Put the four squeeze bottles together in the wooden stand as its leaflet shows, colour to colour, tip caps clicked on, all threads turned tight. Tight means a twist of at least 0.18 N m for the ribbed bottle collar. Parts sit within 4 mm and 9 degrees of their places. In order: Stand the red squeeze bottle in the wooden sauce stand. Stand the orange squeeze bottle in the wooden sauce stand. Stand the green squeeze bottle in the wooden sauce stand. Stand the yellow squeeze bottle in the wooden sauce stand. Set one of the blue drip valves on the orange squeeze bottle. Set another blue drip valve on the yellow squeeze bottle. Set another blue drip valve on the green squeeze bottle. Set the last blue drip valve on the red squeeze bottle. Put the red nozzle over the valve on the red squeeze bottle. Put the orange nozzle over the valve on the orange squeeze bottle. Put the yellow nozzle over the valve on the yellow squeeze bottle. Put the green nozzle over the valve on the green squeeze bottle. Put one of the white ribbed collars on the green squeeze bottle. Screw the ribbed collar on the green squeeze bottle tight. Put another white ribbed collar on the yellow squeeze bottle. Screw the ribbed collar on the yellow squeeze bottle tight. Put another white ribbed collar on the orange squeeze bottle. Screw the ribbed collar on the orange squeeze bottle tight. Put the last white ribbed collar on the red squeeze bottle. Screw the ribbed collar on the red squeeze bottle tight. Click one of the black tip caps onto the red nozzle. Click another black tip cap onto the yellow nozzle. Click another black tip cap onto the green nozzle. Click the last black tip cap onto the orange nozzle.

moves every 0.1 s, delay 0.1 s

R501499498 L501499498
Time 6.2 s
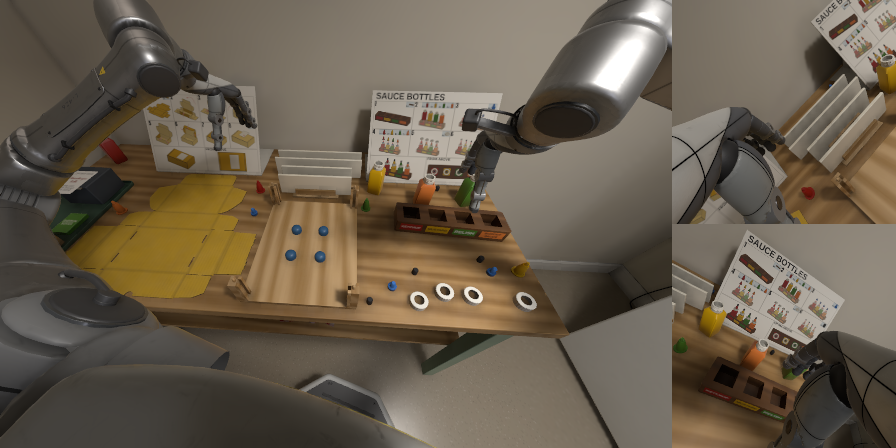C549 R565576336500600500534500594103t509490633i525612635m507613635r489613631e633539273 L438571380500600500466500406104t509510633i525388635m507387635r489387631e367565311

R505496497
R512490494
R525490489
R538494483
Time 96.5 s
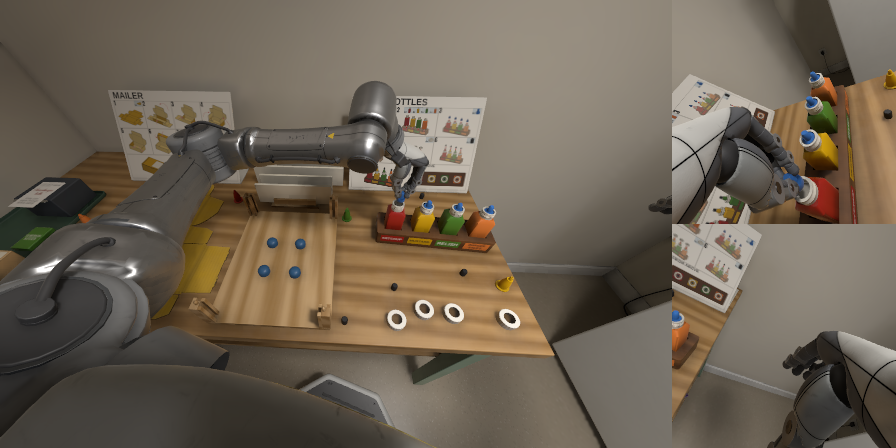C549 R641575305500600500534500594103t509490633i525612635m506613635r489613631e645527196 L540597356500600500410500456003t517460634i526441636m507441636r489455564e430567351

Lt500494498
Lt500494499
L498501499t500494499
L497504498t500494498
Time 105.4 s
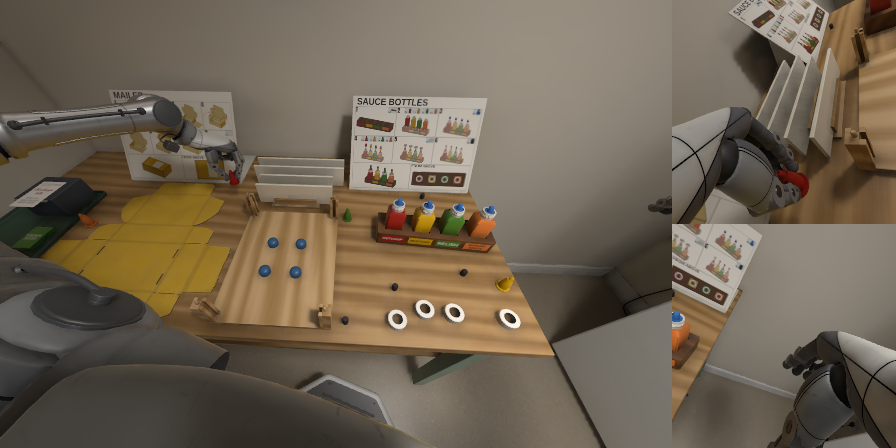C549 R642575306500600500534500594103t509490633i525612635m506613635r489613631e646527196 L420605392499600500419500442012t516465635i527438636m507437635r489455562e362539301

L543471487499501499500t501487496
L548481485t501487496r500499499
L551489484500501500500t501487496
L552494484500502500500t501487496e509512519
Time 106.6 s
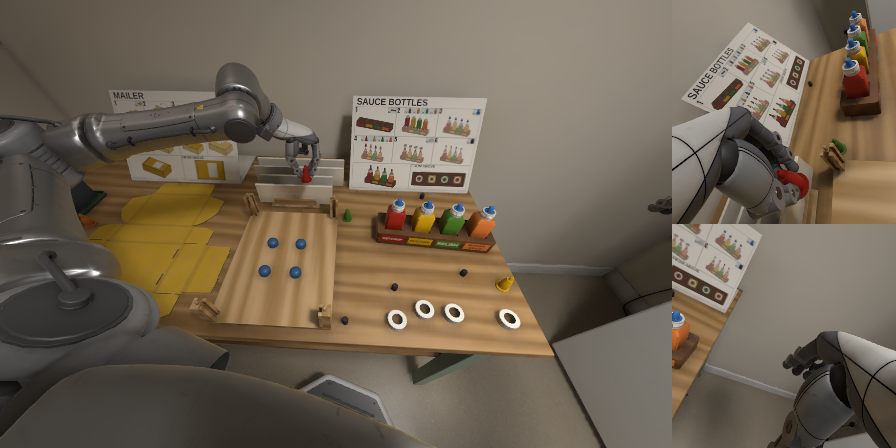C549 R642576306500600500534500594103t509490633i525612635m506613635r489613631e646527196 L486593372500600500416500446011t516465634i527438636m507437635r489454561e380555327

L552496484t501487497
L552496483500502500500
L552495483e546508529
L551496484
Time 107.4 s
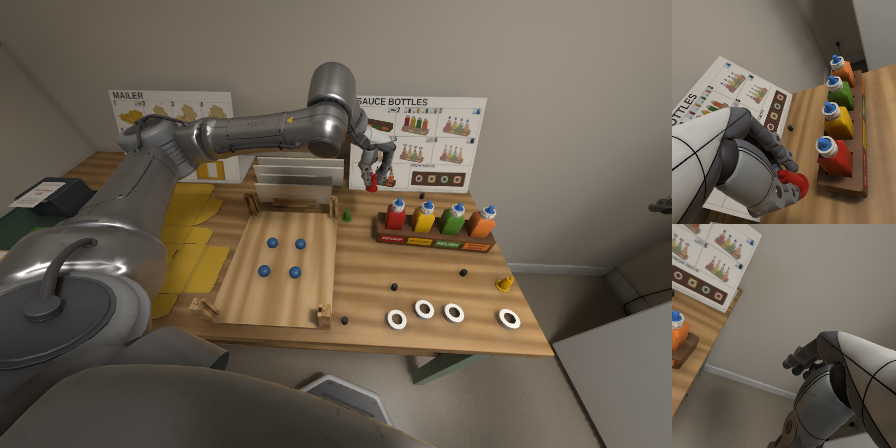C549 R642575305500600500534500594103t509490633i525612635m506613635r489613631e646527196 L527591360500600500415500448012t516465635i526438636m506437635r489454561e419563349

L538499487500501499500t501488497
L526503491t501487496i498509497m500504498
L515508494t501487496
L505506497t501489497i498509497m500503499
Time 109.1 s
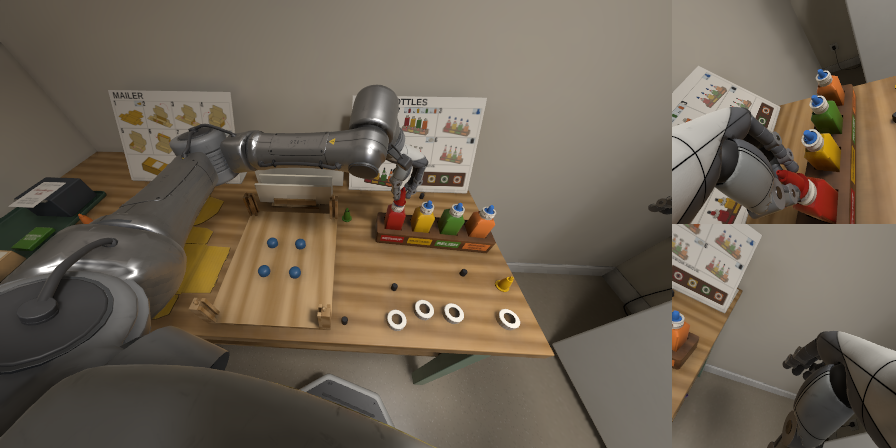C549 R641575306500600500534500594103t509490633i525612635m506613635r489613631e645527196 L540599356499600500414499449012t516466635i527438636m507437635r489454561e432569351

Lt500490497
Lt501489497i498507497
L498500500t500490498
Lt500495499i499503499m500501500
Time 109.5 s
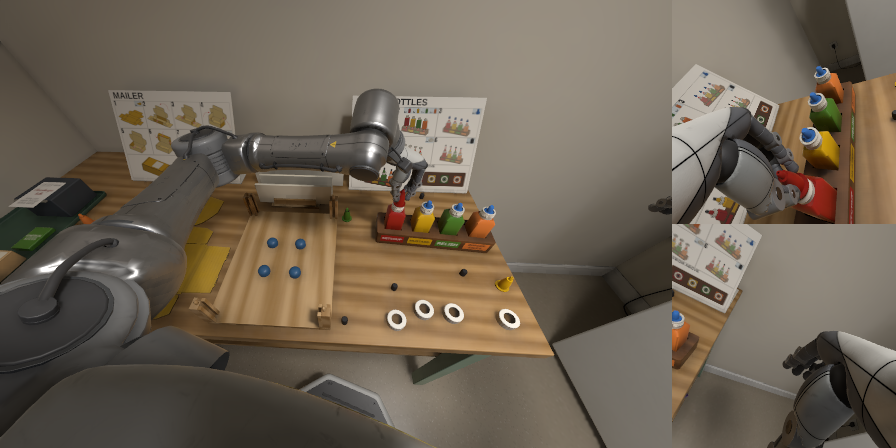C549 R641575306500600500534500594103t509490633i525612635m506613635r489613631e645527196 L540599356500600500414499449012t516466634i526438636m507437635r489454561e431569351

L498499500t500500499i500500501m500500501
Lt500500499i500499500m500499500
L499499499t500501500
L499499499i500499499m500498499
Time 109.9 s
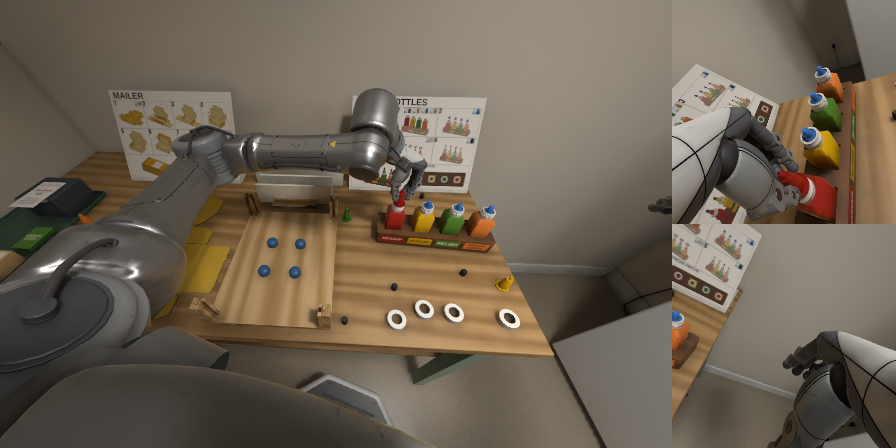C549 R641575306500600500534500594103t509490633i525612635m506613635r489613631e645527196 L540599356500600500414499449014t516467634i527437636m507436635r489454561e431569351

Lt500501500i500498500m500498500
Lt499504500i500494500m500494500r500500501
Lt499507500i499489500m500492501r500502505
Lt498509500i499488500m500490501r500501506
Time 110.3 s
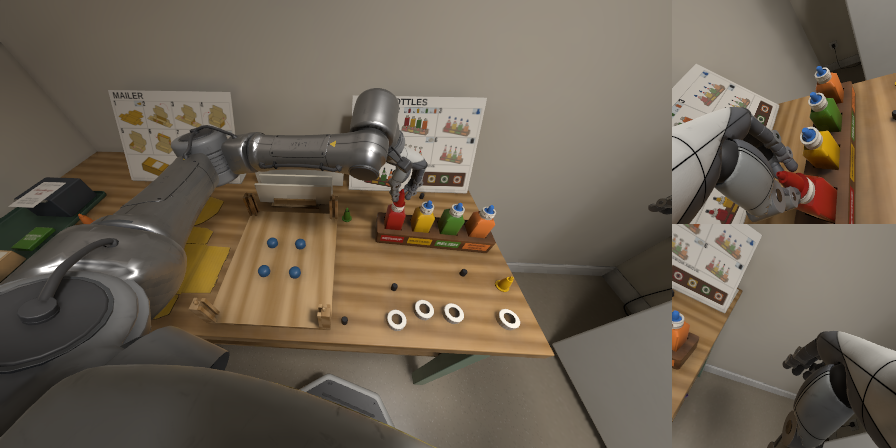C549 R641575306500600500534500594103t509490633i525612635m506613635r489613631e645527196 L540599356499600500414499449021t515470634i527433636m507432635r489454561e431569351

L497499500t499508500i499490500m500491500r500501506
Lt499504500i500495500r500501505
Lt500501500r500502504
Lt500499500r500501503
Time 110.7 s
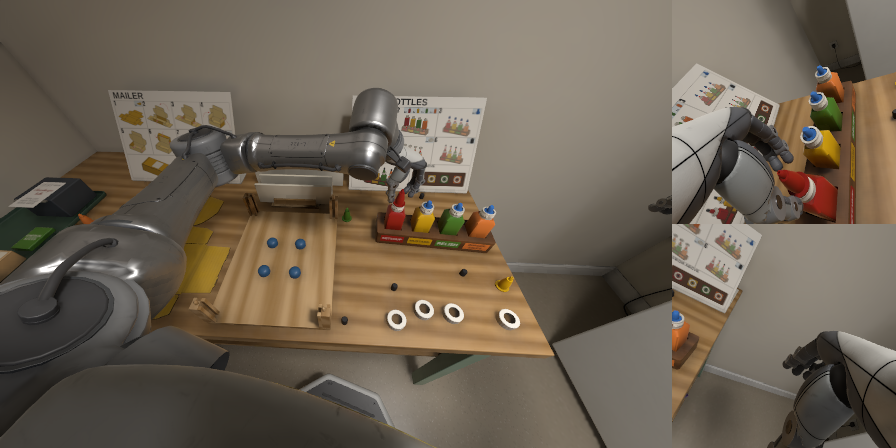C549 R641575306500600500534500594103t509490633i525612635m506613635r489613631e645527196 L540599356500600500414499449041t514478634i526421636m507422635r489456569e431569351

hold
L499497499
L498483499
L497466499500498500500
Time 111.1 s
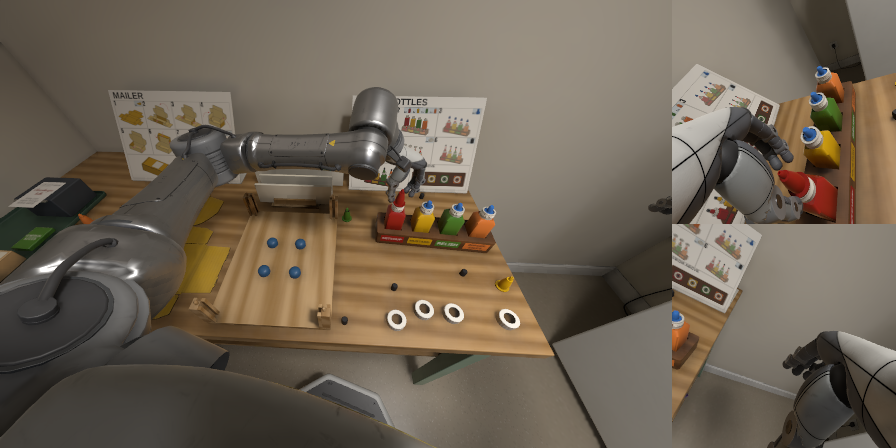C549 R641575305500600500534500594103t509490633i525612635m506613635r489613631e645527195 L539596356499600500414499449040t514477634i526421636m507421635r489456571e431567351

L493451499500496500500
L486444499500495500500e494462502
L472447500500494500500
L459455501500494500500
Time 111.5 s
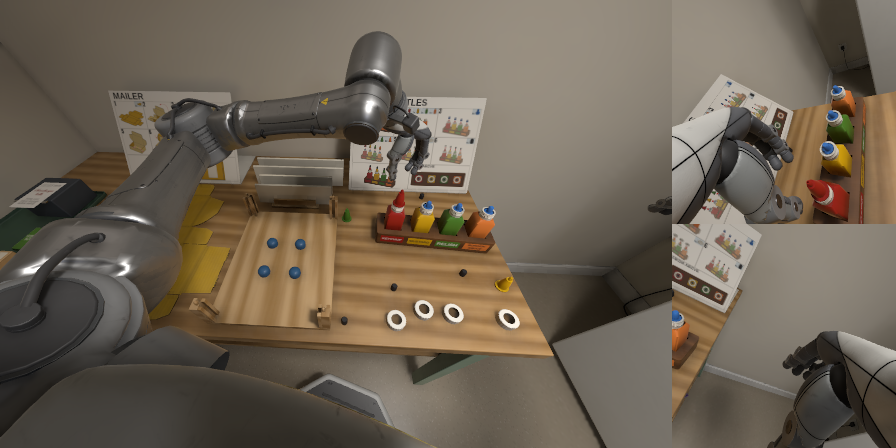C549 R641576305500600500534500594103t509490633i525612635m506613635r489613631e645527196 L534576356500600500418500443040t514477634i526421636m507421635r489456571e428554351

L447469502500493500500
L440480502500493500500
L437491502500492500500
L436497502499492501500
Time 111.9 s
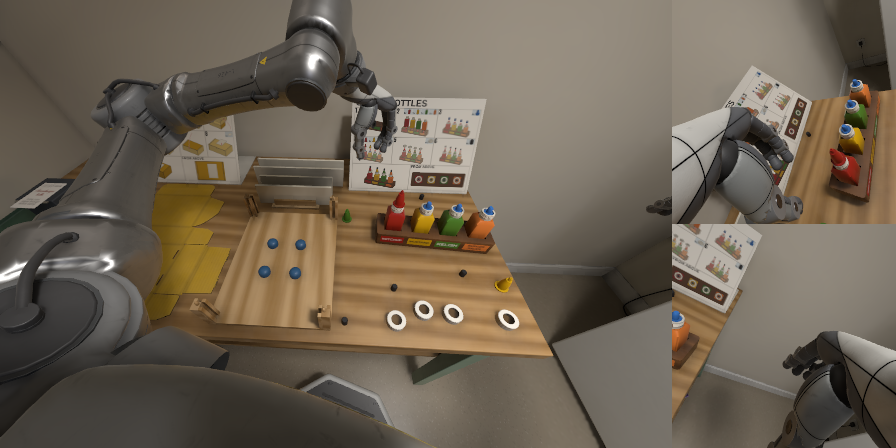C549 R641576306500600500534500594103t509490633i525612635m506613635r489613631e646527196 L511567357501600501424501435040t514477634i526421636m507421635r489456571e407548345

L435499502499492501500
L434500502499492501500
L435500502499491501500
L434500502499490501500
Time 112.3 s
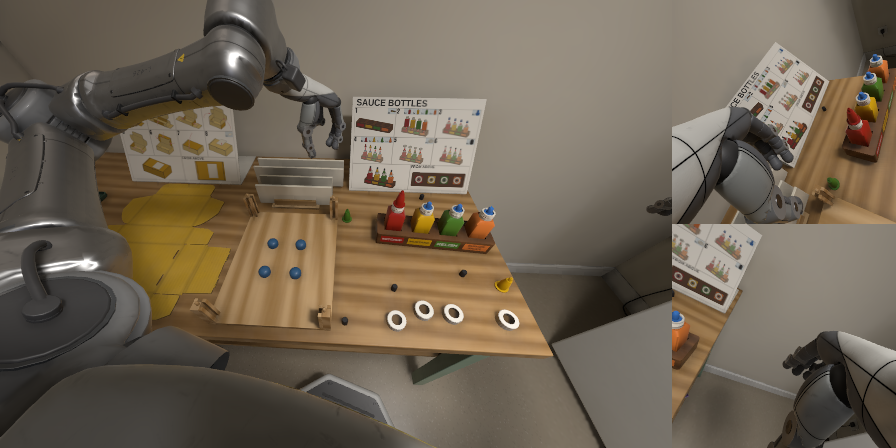C549 R642576306500600500534500594103t509490633i525612635m506613635r489613631e646527196 L485567358501600500433500426040t514477634i526421636m507421635r489456571e382544329

L435500502500490501500
L435500502500490501500
L435499501500491501500
L436499501500491501500
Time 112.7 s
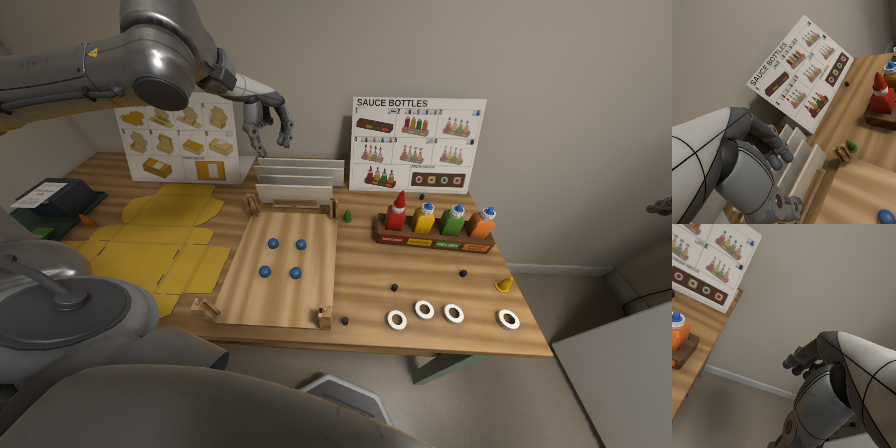C549 R642576306500600500534500594103t509490633i525612635m506613635r489613631e646527196 L458567360500600500444500417040t514477634i526421636m507421635r489456571e364530301

L436499501500490500500e492445424
L436499502500489500500
L436498502500489500500
L435499502500490501500
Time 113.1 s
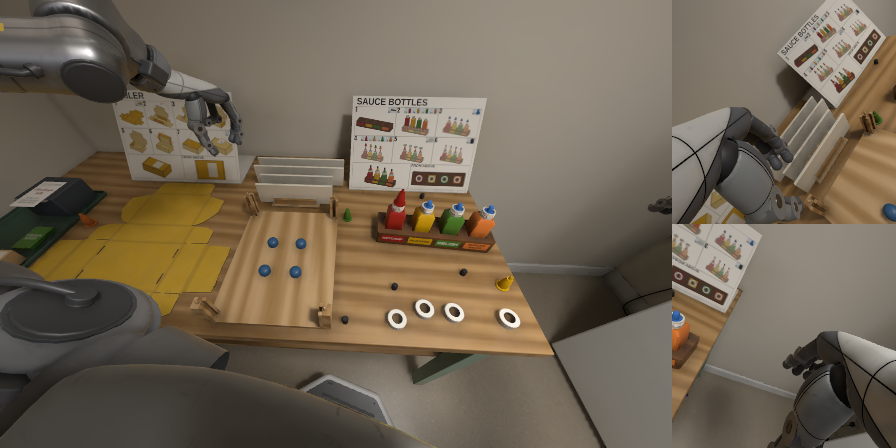C549 R642575306500600500534500594103t509490633i525612635m506613635r489613631e646528196 L429566361500600500458500409040t514477634i526421636m507421635r489456571e362508271

L435499502500490501500
L435499502500489501500
L436499501500489501500
L436499501500489501500
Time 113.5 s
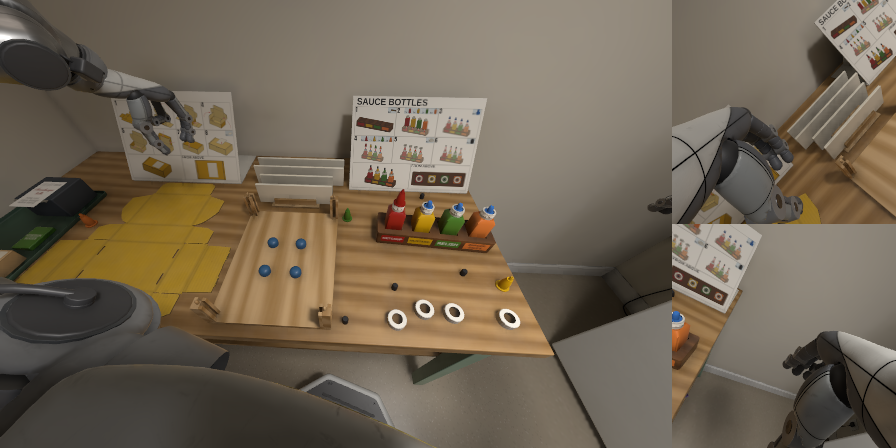C549 R642575306500600500534500594103t509490633i525612635m506613635r489613631e646528196 L405566362500600500470500405040t514477634i526421636m507421635r489456571e365501257

L436499502500489501500
L437499502500490501500
L437500502500490501500
L436500502499490501500
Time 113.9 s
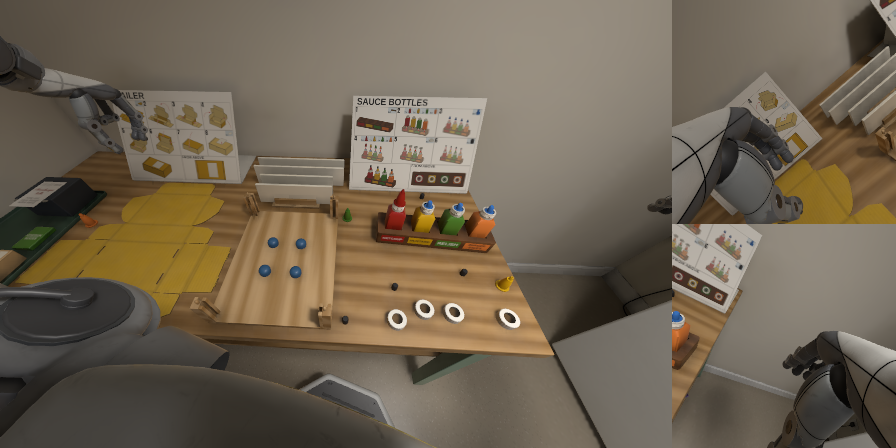C549 R642575306500600500534500594103t509490633i525612635m506613635r489613631e646528196 L375565364501600500487500401040t514477634i526421636m507421635r489456571e365501252

L436500502499490501500
L437499502500490501500
L437500502500490501500
L437500502500490501500
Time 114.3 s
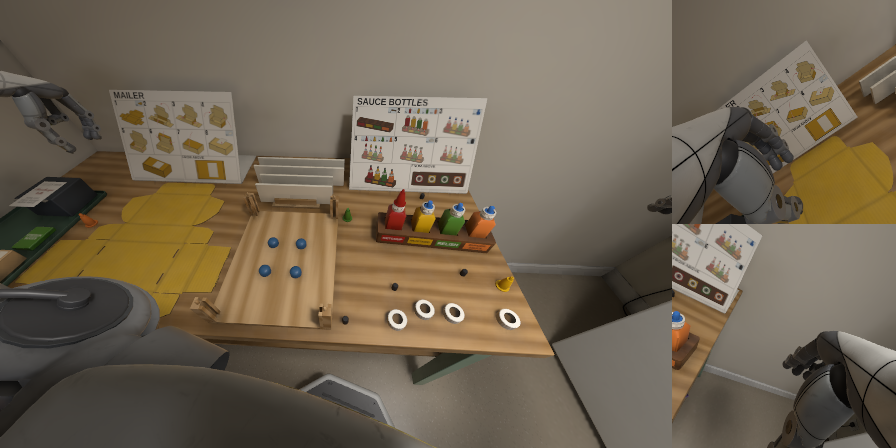C549 R642575306500600500534500594103t509490633i525612635m506613635r489613631e646528196 L349565365501600500501500400040t514477634i526421636m507421635r489456571e364503254

L437501502499491501500
L437502502500491501500
L438507502500491502500
L442514502500491502500
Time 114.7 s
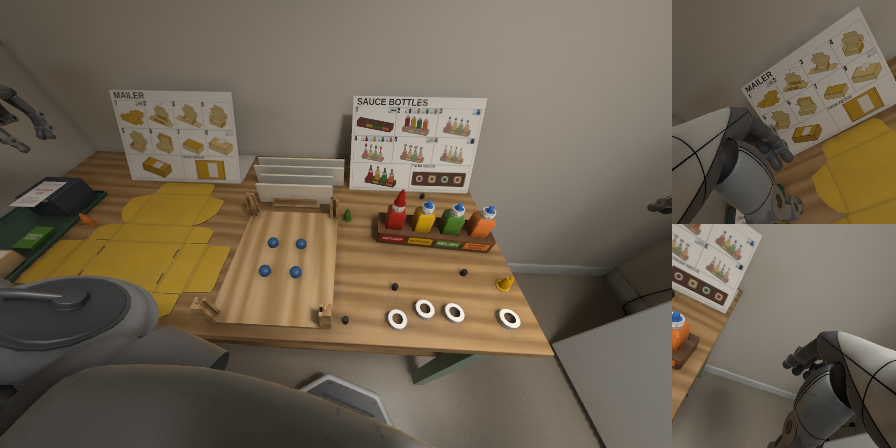C549 R642575306500600500534500594103t509490633i525612635m506613635r489613631e647528196 L326567366501600500512500401040t514477634i526421636m507421635r489456571e361509260

L450527502499492501500
L458539502500492501500
L472551502500492501500
L484558501500492501500
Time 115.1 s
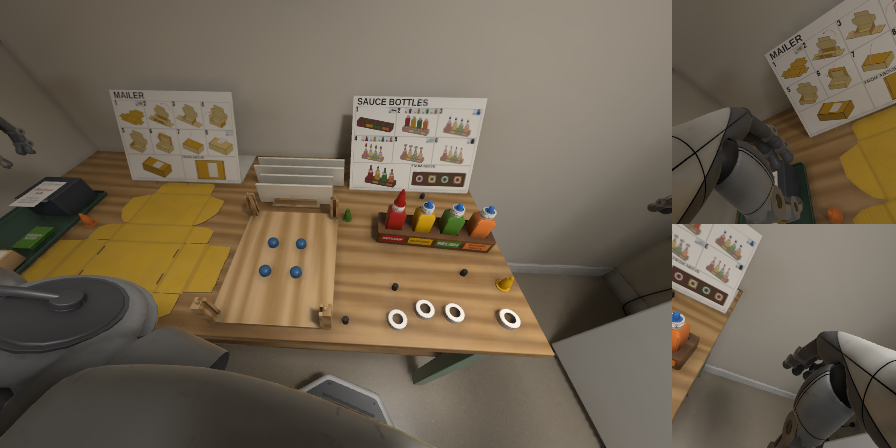C549 R642575306500600500534500594103t509490633i525612635m506613635r489613631e647528196 L307585367501600500525500403040t514477634i526421636m507421635r489456571e359515270

L493562500500493501500
L499562500500494501500
L502559500500494501500
L503555501500495501500
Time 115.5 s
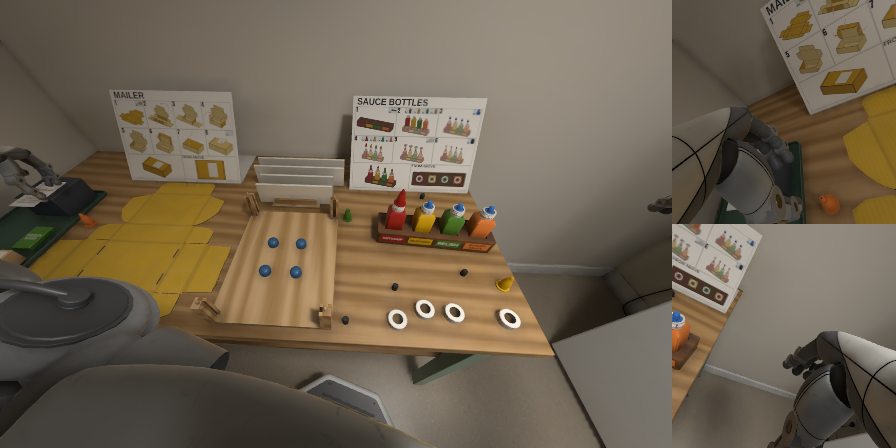C549 R642575306500600500534500594103t509490633i525612635m506613635r489613631e647528196 L305609367500600500534500406040t514477634i526421636m507421635r489456571e358520277

L503543500500497500500
L503532500
L502517500
hold
